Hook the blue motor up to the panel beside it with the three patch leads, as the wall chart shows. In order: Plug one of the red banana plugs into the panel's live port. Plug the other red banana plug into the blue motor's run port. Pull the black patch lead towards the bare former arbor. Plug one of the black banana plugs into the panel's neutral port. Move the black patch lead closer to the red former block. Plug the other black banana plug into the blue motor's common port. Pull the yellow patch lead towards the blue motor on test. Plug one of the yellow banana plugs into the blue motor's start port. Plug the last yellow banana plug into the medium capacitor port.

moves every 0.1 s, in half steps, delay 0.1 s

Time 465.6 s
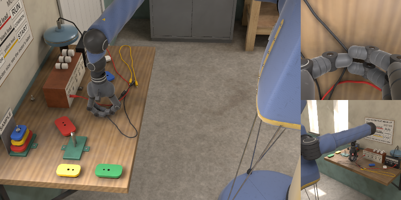C539 R443759545500600500401500510000t500491659i515505660m485505660e504634627

R502452496
R501460499e502478496
R501480499
R501494499
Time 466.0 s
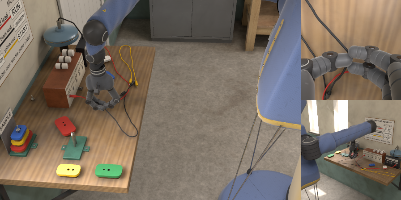C539 R443750545500600500401500510000t500491659i515505660m485505660e505629628

hold
hold
hold
R501498469
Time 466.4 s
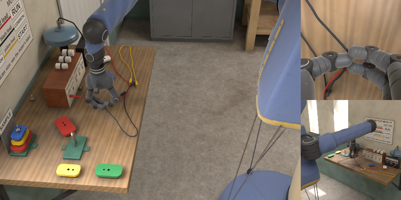C539 R443749545500600500401500510000t500491659i515505660m485505660e505628628

R501500439
R500504412501494501500e479506424
R499506397501488501500
R502510391500486500500
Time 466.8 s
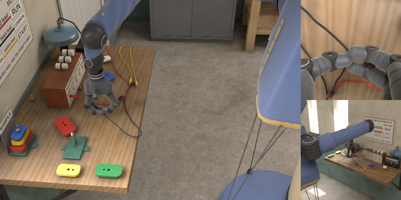C539 R443750534500600500400500509000t500491659i515505660m485505660e503629619

R508516394500486500500
R511524397499484501500e486522412
R512528401499484501500e489524412
R511524424e493522428
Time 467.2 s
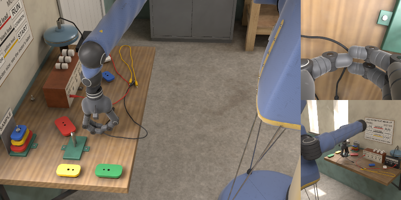C539 R444754511500600500400500497000t500491659i515505660m485505660e499633598

R509518451
R506508478
R504500493
hold
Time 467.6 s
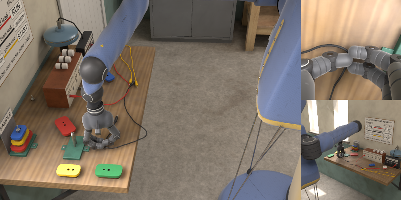C539 R446759499500600500400500493000t500491659i515505660m485505660e498636588

hold
hold
hold
hold
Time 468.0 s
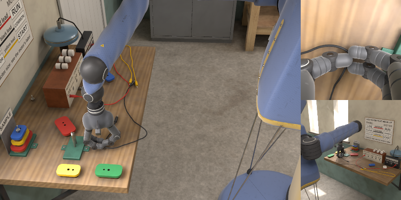C539 R446759499500600500400500493000t500491659i515505660m485505660e498636588

R501498501
hold
hold
hold
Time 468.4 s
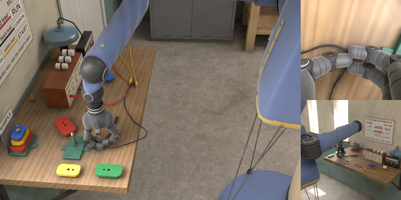C539 R446759499500600500400500493000t500491659i515505660m485505660e498636588

Rt500514489i500488492m500489493
Rt500504494i500499496m500500496
Rt500491498i500512499m500512499
Rt500487500i500516500m500516500
Rt500485502i500517502m500516502
Rt500492502i500509502m500508502
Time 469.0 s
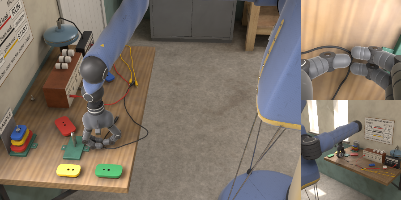C539 R446759499500600500400500493006t500485657i515513659m485513658e498636588

Ri500503501
hold
R503482503t500501500i500499500
R505458506
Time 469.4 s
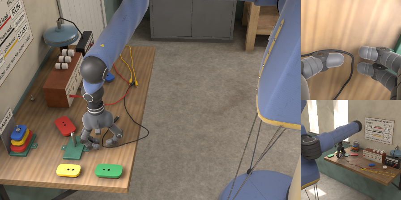C539 R446759499500600500400500494023t500477659i515522660m485522660e498636588

R508434520500502500500
R513422540500506500500
R521432563500508500500e512454565
R530458584501510499500
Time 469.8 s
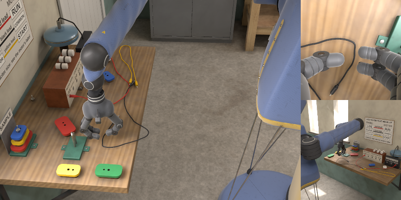C539 R447746504499600499400499496022t500478659i515521660m485522660e499629596

R532480596501510499500
R532496599500508497500
R527502584e518500581
R521506560501502499500e514500553
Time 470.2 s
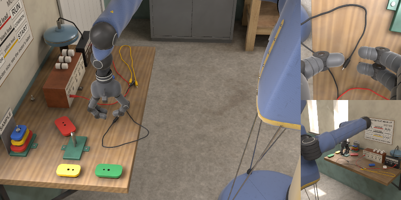C539 R454741524499600500400499502022t500478659i515521660m485522660e503624617

R513506532e508502529
hold
R501498499
hold
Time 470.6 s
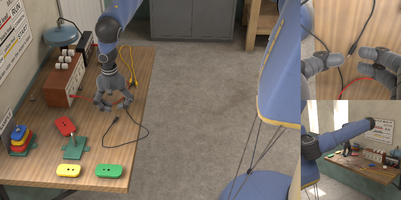C539 R456742533500600500400500503022t500478659i515521660m485522660e505623625

hold
R496524501500506500500
R489552502500510500500
R489564502500508500500
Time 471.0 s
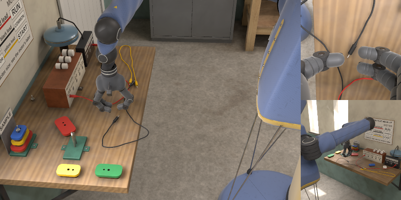C539 R456744533500600500400500505022t500478659i515521660m485522660e505625624

R492558500500506500500
R499546499e495532494
R501532499e496520493
R503522497
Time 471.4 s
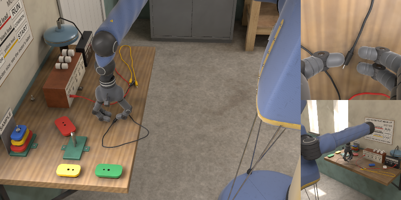C539 R454757534501600500400501510022t500478659i515521660m485522660e503634623

R501518499
R500510497
hold
hold
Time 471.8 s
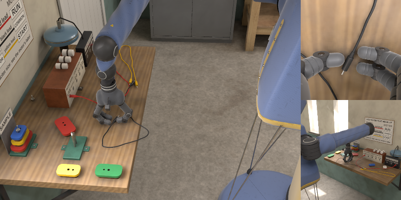C539 R454761534500600500400500510021t500478659i515520660m485521660e503637623

R501502499t500505500i500496501m500495501
hold
Ri500495500m500495500
Rt500503500i500495500m500495500
Rt500503500i500495500m500495500
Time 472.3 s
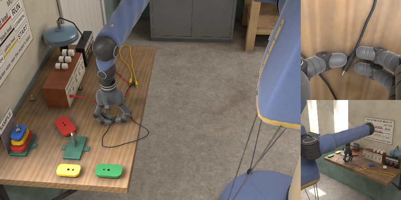C539 R453761534500600500400500510013t500482659i515517660m485517660e503637623

Rt500503500i500495500
Rt500503500i500495500m500496500
Rt500499500i500495500m500501500
Rt500502498i500498499m500498499
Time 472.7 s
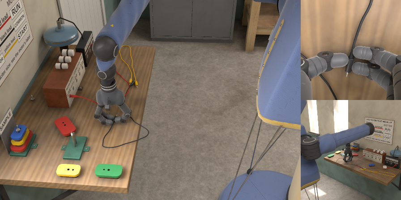C539 R454761534500600500400500510006t500484659i515512660m485513660e503637623

Rt500509494i500493496m500492496
Rt500516491i500489494m500487494
Rt500516490i500487493m500487493
Rt500515491
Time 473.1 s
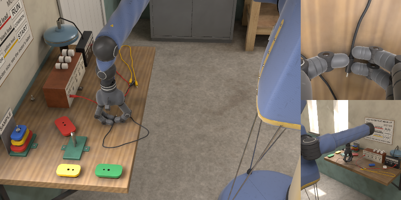C539 R453761534500600500400500510003t500486657i515511659m485511659e503637623

Rt500515491m500487493
R503496497
R503488497
R501478499t500514492i500488494m500487494
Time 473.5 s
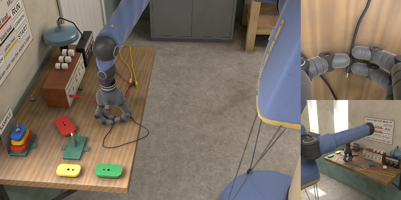C539 R454761534500600500400500510002t500487657i515511659m485511659e503637623

R501466499t500511494i500491495m500490495
R503458497
R502450496i500490495e504468502
R500460497
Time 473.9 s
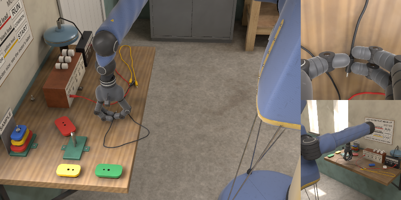C539 R454755534500600500400500510002t500487658i515511659m485511660e503633624

R501478499
R501496499
hold
hold
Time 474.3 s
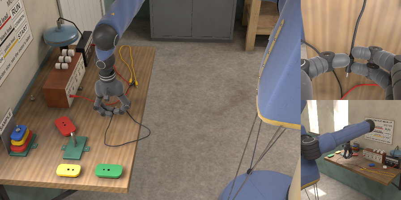C539 R454749534500600500400500510002t500487658i515510660m485511660e504629624

hold
hold
R502498496
hold
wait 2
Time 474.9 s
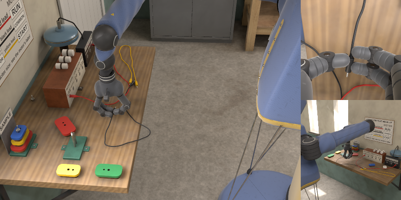C539 R454750533500600500400500510002t500487658i515510660m485511660e504629624

hold
R500494500501498501500
R491482514500490500500
R481468532499476501500
R471468549499452501500
R467476558499430499500t500513492i500489494m500488494e515460522
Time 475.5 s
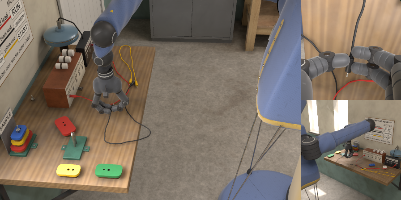C539 R451746537500600500400500501002t500487658i515510660m485511660e505626626

R461486561499422499500t500514491i500488493m500487493e514448509
R458490564497420500500t500516490i500486492m500486492e513452505
R460494565497420500500e511464506
R459496568499420501500
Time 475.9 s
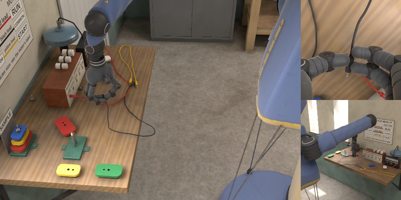C539 R443743551501600499416500446002t500487658i515510660m485511660e508615629

R458498569499418501500
R458504566500418500500e502480487
R453510563500420500500
R444518558500430500500e488524484
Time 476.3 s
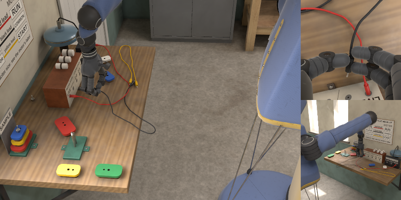C539 R433744567502600499463500407002t500487658i515510660m485511660e510609629

R443522548500448500500e482552489
R452522528500474500500e481550482
R469514510
R487504501
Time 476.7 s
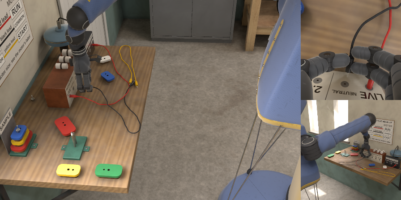C539 R421748577504600499501499400002t500487658i515510660m485511660e507615626

Rm500486493
Rt500512493i500490495m500489495
hold
hold
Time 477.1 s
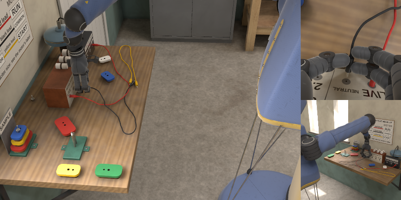C539 R419749577503600500501500400002t500487658i515510660m485511660e507617625

R492500497502500496500
R486500497e481530465
R486500494502500496500e485536475
R492502500e489532485
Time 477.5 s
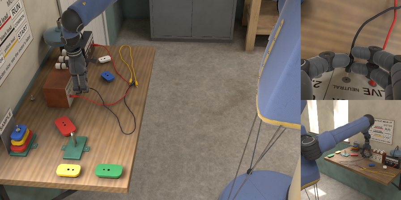C539 R418749577505600500501500400002t500487658i515510660m485511660e505619622

R493502501e492524488
R494502500
R494502497
R494502497
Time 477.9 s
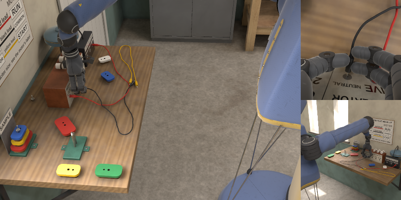C539 R415750578506600500501500400002t500487658i515510660m485511660e504622621

R494500500i500489494m500488494
R494498500t500515491i500488493m500487493
Rt500516490i500487492m500486492
Rt500517489i500486491m500485491
